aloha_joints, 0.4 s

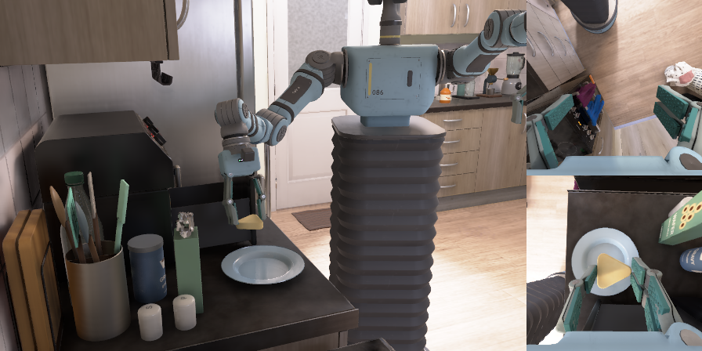R joints 49 32 61 -144 97 -35, 540 -404 135, 32 15 -93, 39 -92 -1, 55. L joints 105 0 2 0 -107 0, 553 213 336, 0 0 -100, 0 100 0, 120. Torso joints 463. Camera 1483 -312 500, -96 -6 -28, -5 100 -2
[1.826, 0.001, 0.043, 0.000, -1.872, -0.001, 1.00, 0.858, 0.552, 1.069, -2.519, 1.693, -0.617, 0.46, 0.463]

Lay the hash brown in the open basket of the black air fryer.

[1.829, 0.001, 0.037, 0.000, -1.868, -0.001, 1.00, 0.785, 0.701, 1.317, -2.445, 1.793, -0.244, 0.44, 0.463]
